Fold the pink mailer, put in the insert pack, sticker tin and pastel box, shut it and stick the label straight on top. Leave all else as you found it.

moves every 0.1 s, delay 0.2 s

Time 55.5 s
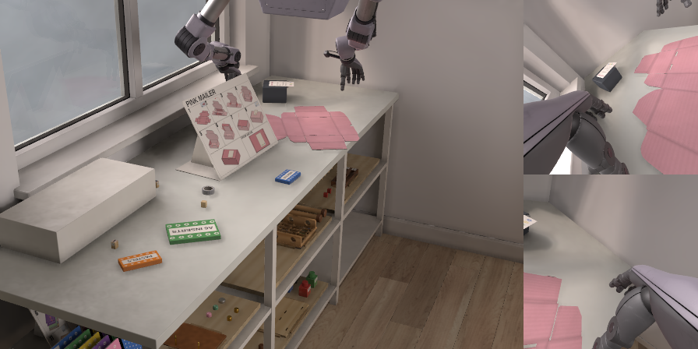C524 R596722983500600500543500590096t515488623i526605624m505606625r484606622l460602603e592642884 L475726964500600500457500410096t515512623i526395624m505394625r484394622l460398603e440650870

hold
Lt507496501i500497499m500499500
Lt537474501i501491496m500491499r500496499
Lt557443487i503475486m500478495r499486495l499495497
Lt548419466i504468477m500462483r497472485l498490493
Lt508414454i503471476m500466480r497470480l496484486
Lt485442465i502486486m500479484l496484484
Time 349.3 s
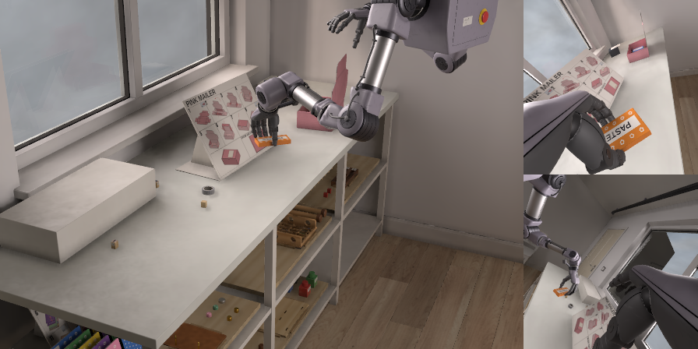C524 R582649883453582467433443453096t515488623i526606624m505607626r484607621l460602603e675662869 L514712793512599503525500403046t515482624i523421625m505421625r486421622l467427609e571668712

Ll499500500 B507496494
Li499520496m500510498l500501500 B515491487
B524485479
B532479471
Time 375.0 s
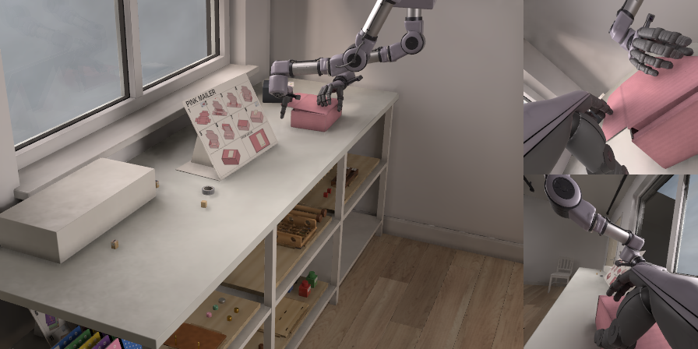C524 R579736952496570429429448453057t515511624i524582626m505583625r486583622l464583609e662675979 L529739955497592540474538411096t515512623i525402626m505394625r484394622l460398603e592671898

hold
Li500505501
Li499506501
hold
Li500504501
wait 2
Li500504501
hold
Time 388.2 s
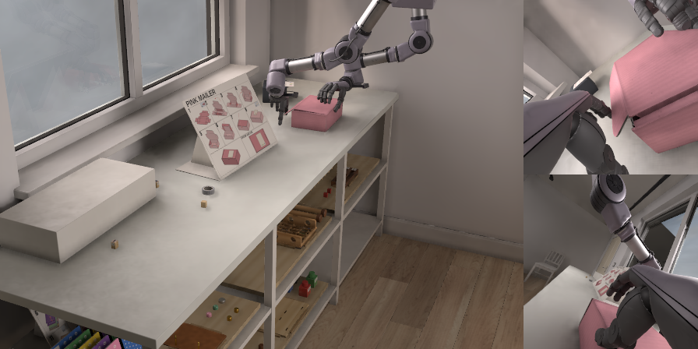C524 R578735950463571441449431449055t514513624i524582626m505583625r486583622l464583609e670673975 L526750957499599512482511402096t515512623i525408627m505393625r484394622l460398603e585666911

Rt499500500 L504490498503501499500i500498500
R500500500 L503485499504500499500i500498499
L504485499504500499500i500497499
L506485498505501500500
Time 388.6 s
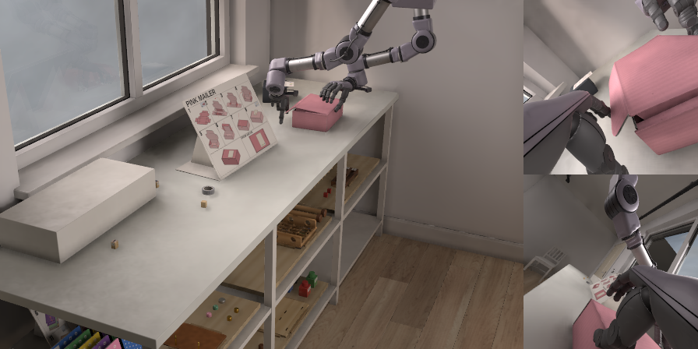C524 R578734950456570444455428446057t516511624i524582626m505583625r486583622l464583609e672673975 L527747957502599514482514403096t515512623i525407627m505393625r484394622l460398603e588667909

L508485497506501500500i500496499
Rt496501500 L508485497507500501500
L508487498506500501500i500498500
L506492499504501500500i500499500
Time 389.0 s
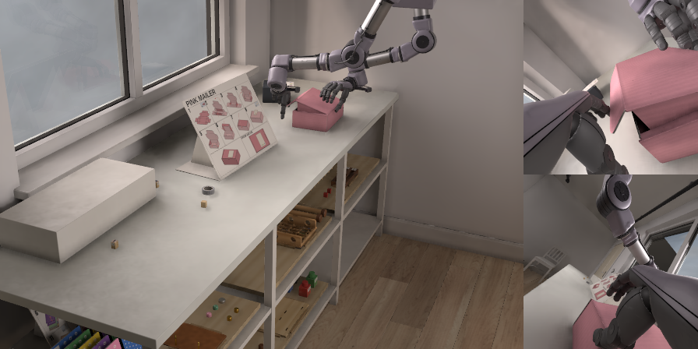C524 R579734950456570444455428446057t517511624i524582626m505583625r486583622l464583609e672673975 L529740956501598522483522404096t515512623i525404626m505393625r484394622l460398603e593670906

Rt495502500 L504497500
L502499500
Li500501500
Rt494501500 Li500499500
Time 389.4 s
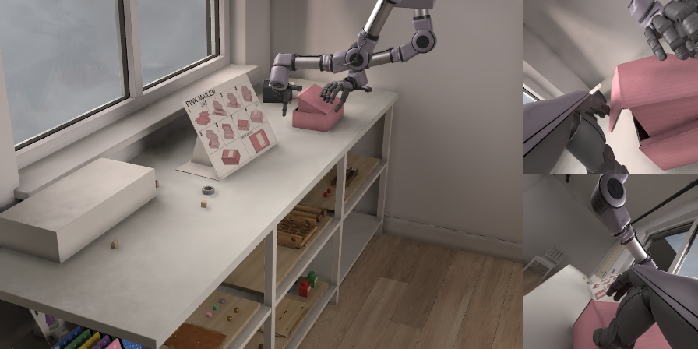C524 R579734950456570444455429446056t517511625i524582626m505583625r486583622l464583609e672673975 L530738956501597524483524404096t515512623i525405627m505393625r484394622l460398603e595671905

Li500499500
hold
Rt494501500
hold
Rt493501499
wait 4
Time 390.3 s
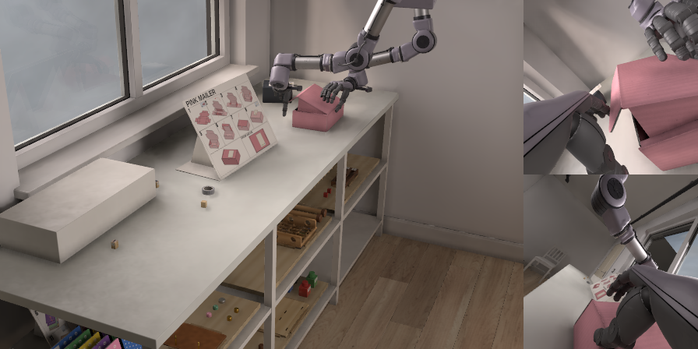C524 R579734950456570444455429447056t515511624i524582626m505583625r486583622l464583609e672673974 L530738956501597524483524404096t515512623i525404627m505393625r484394622l460398603e595671904

Li500499500
hold
Rt493501500
hold
Li500499499
Rt494500499
Li500498499
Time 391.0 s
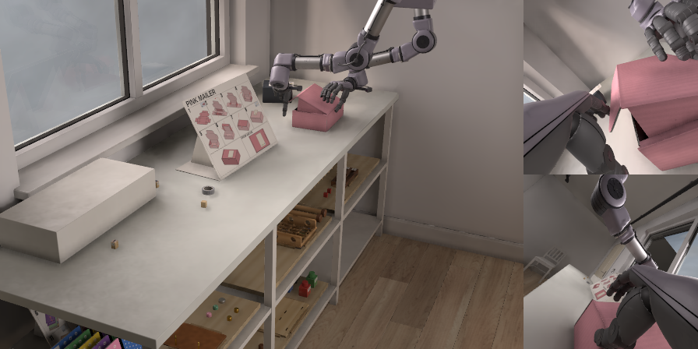C524 R579734950456570444455429447056t515511625i524582626m505583625r486583622l464583609e672673974 L530738956501597524483524404096t515512623i525403627m505393625r484394622l460398603e595671904

Li500501501
Li500502501
Li500502501
Rt495501500 Li500501500
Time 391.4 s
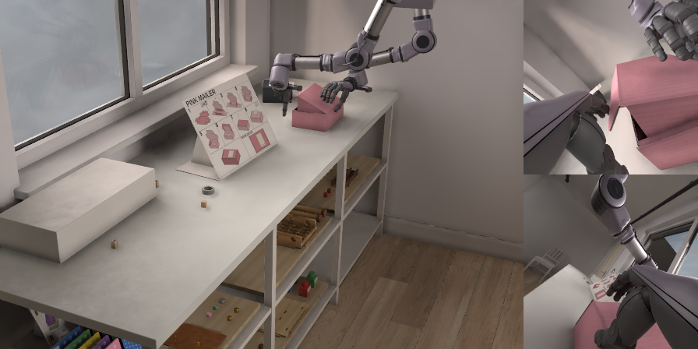C524 R579734950456570444455429447057t514511624i524582626m505583625r486583622l464583609e672673974 L530738956501597524483524404096t515512623i525402626m505393625r484394622l460398603e595671904

Rt496501500 Li500500499
Li500499499
Li500499500
Li500501501
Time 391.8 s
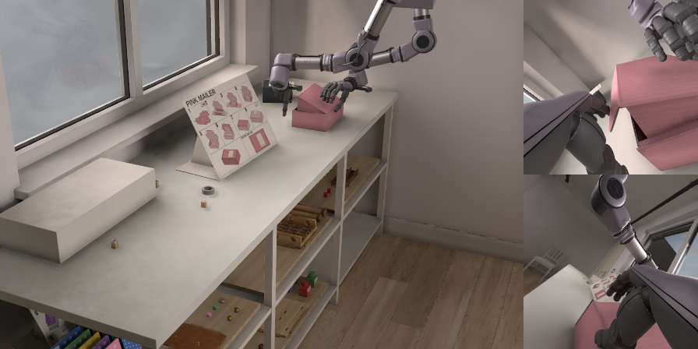C524 R579734950456570444455429447057t514511624i524582626m505583625r486583622l464583609e672673974 L530738956501597524483524404096t515512623i525404626m505393625r484394622l460398603e595671905

Rt497501500 Li500503501
Li500501500
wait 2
Li500501500
Rt497502499
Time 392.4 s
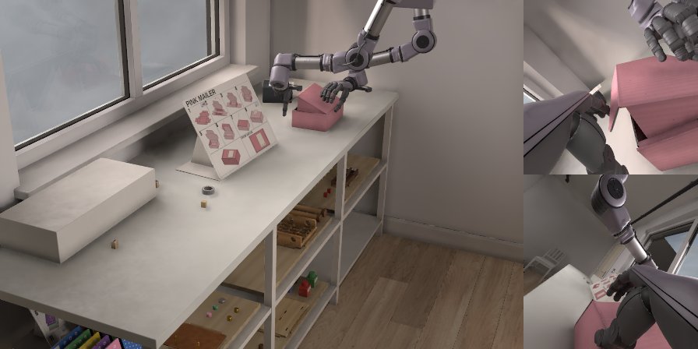C524 R579734950456570444455429446057t514511624i524582626m505583625r486583622l464583609e672673974 L530738956501597524483524404096t515512623i525404626m505393625r484394622l460398603e595671904

Li500502501
hold
Rt498502500 L504497499502501501500i500501500
L508493497505501502500i500500499
L513491496506502502500
L515491496507503502500i500500501
L513496498505506500500i500501501
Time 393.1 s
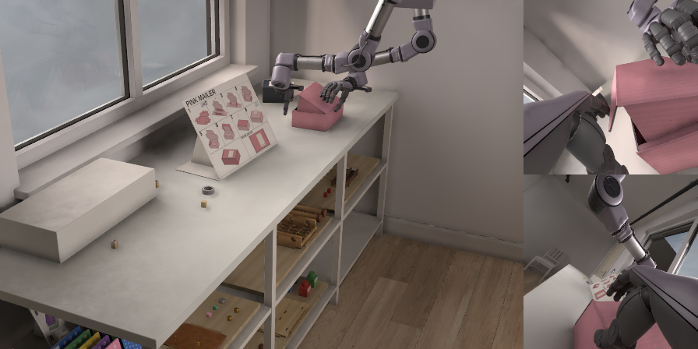C524 R579734950456570444455429446057t515511624i524582626m505583625r486583622l464583609e672673975 L532736956500596529482528406096t515512623i525405626m505393625r484394622l460398603e599673902

L511504498503511496500i499500500
L510508498501513495500i500498499
L511509496500509496500i500495499
L513508495500505498500
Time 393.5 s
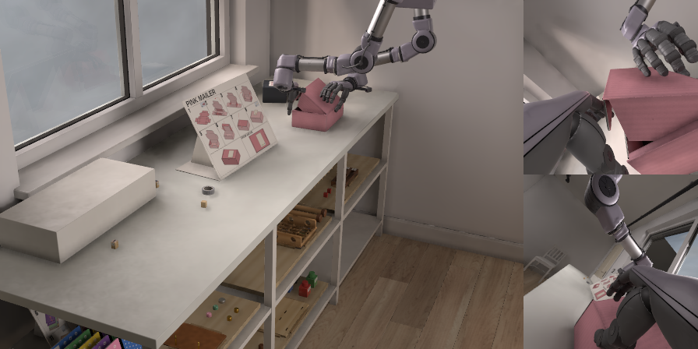C524 R578734950456570444455429446057t515511624i524582626m505583625r486583622l464583609e672673975 L537737955507594533471534411096t515512623i525405627m505393625r484394622l460398603e597672901

L514506494500504499500i500496499
L511504495
Li500497499
hold
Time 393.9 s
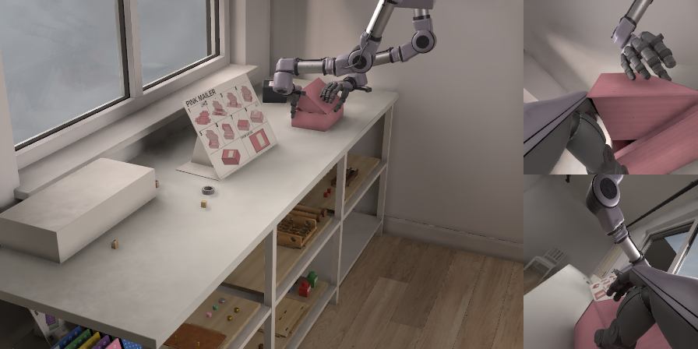C524 R578734950456570444455428446057t515511624i524582626m505583625r486583622l464583609e672673975 L542739953510594533468534412096t515512623i525402626m505393625r484394622l460398603e598673900

hold
Li500499500
hold
hold
Li500501500
hold
hold
Li500499500
Li500499500
Rt497502501
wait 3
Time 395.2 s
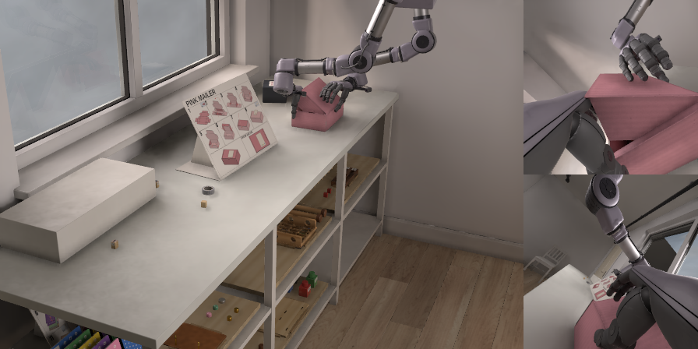C524 R579734950456570444455429446056t515511625i524582626m505583625r486583622l464583609e672673975 L542739953511594532468534412096t515512623i525401626m505393625r484394622l460398603e598673900

Rt497502499
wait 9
Rt497502499
hold
hold
hold
hold
hold
hold
Rt497502500
Li500499499
hold
R499500501500500499500 L502501500500501500500
R498500501498500495500 L500502502501501498500i500501501
R498500502496501492500 L497502503501501497500i499502501
R497500502495501490500 L494501504501502496500
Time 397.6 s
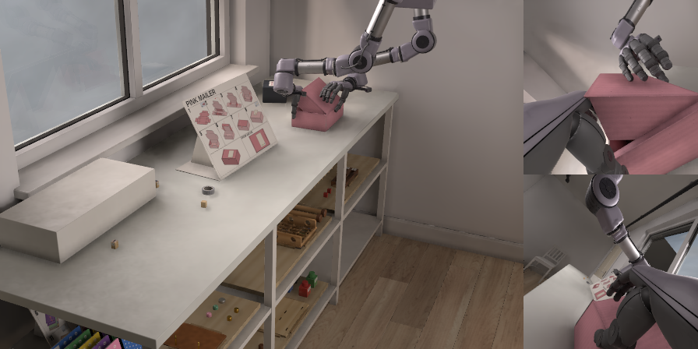C524 R579734950457570444454429447056t515511624i524582626m505583625r486583622l464583609e672673975 L542739953512594532468534412096t515512623i525402626m505393625r484394622l460398603e597672900

R497501503495501489500t499501501 L494501503501501496500i500501500
R496502503494501487500 L495501502500499495500
R495503503494501485500l500498501 L498502501498497494500
R495503503493500483500t501500500 L498501501498497496500
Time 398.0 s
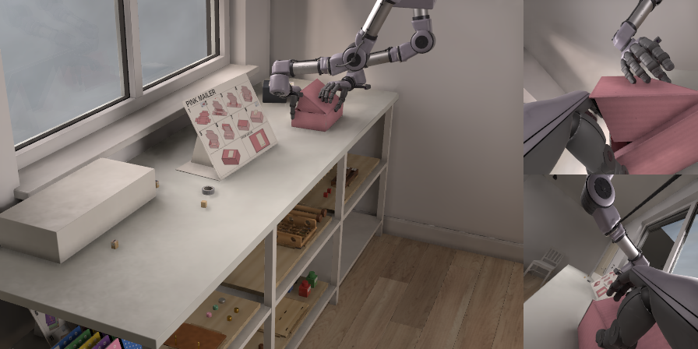C524 R578734951465572439444432452056t513512625i524582626m505583625r486583622l464584609e670673975 L540740954518593533469538413096t515512623i525404627m505393625r484394622l460398603e590670902

R495503503492500482500t502499500l501497501 L496501502499498497500
R495504502493500485500 L493499503
R496504502495500488500 L491495504500500501500
R498504502496500490500 L494490503499497504500
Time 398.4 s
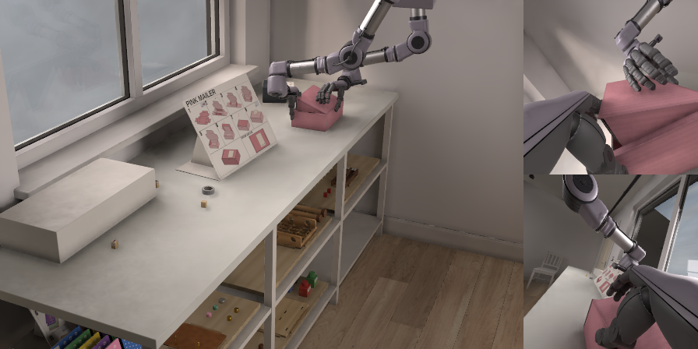C524 R577735951481571432431441458056t514512625i524582626m505583625r486583622l464584610e666674976 L539740955522592532475537411096t515512623i525404627m505393625r484394622l460398603e587668903

R499503501497500491500l500498500 L499487501497494506500i500494499
R499503501497501491500 L507484498495491509500i501492498
R498502501497501491500l501497500 L510483497495490510500i501493498
L509489497497493507500
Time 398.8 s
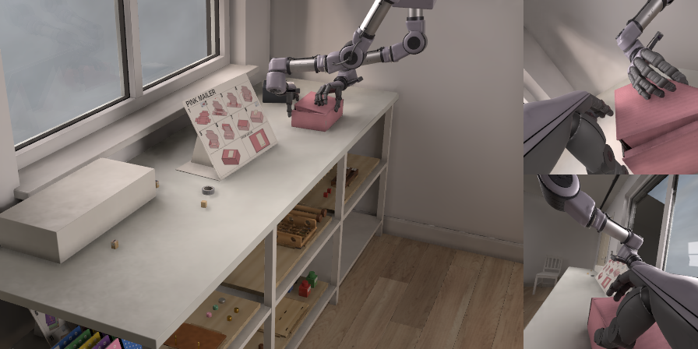C524 R576736952490570429424448461056t515512625i524582626m505583625r486583622l464584609e663675977 L537736956515594530478533408096t515512623i525399626m505393625r484394622l460398603e596672902

R500502501499500497500 L503496499499497503500
hold
L500500500
hold
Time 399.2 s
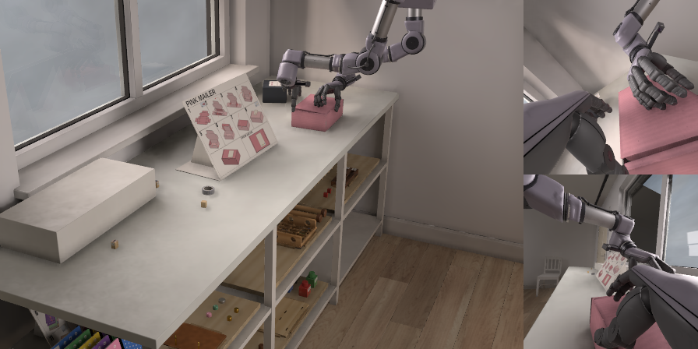C524 R575736952493568427421452462056t515512625i524582626m505583625r486583622l464583609e662675978 L539732955505596527483528405096t515512623i526394624m505393625r484394622l460398603e605674902

hold
hold
hold
hold
hold
hold
hold
hold
hold
hold
Rl501497501
hold
hold
hold
Rl501497500
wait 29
Rl501498500
hold
hold
hold
hold
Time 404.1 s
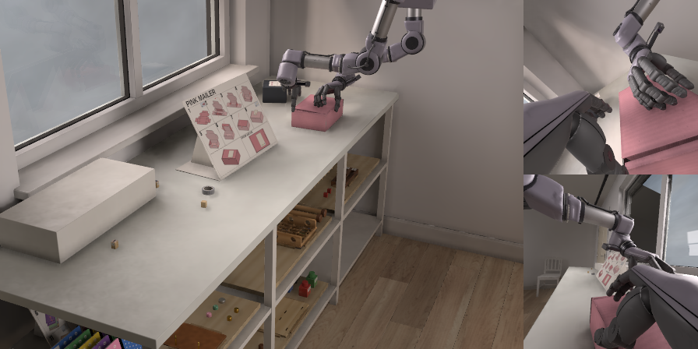C524 R575736952493568427421452462056t515512625i524582626m505583625r486583622l464583610e662675978 L539732955505596527483528405096t515512623i526394624m505393625r484394622l460398603e605674902

Rl501497501
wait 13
L508504497
L515508494500499500500
L518512492
L514512494
Rl501497500 L508513496
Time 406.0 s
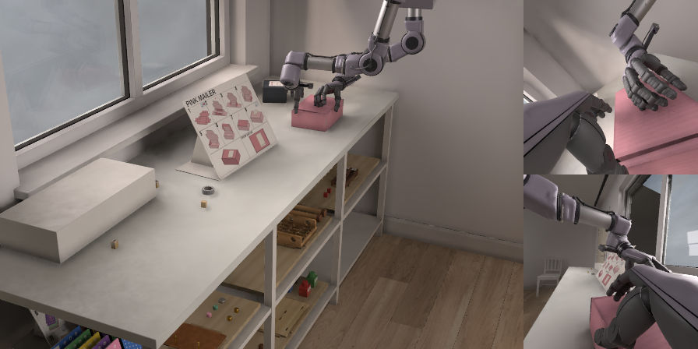C524 R575736952493568427421452462056t515512625i524582626m505583625r486583622l464583610e662675978 L543735953505596527484528405096t515512623i526394624m505393625r484394622l460398603e609675900

L504513498
L502511499
R501501500 L501508500
Rl500499500 L501505500
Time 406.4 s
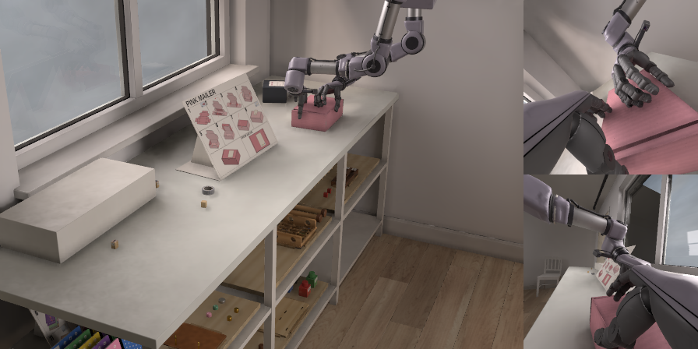C524 R575736952494568427420452462056t515512625i524582626m505583625r486583622l465581609e662675978 L546740951505596527484528405096t515512623i526394624m505393625r484394622l460398603e610676899

Rl500501500 L500502500
Rl500502500 Lm500502501
hold
Rl500501500
Li500501500m500503501
hold
